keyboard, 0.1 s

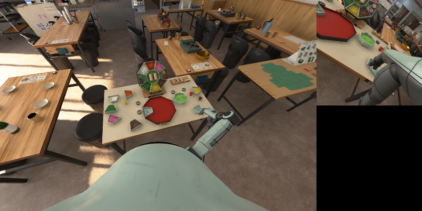R 385 774 426, 0 100 0, -21 0 98, 115, tips 19 -11 148, 31 123 150, 8 123 150, -13 48 79. Base. Head 1 53. Camera 1679, 0 80 60, 100 0 0

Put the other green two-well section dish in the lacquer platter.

B 10 0 -0.1
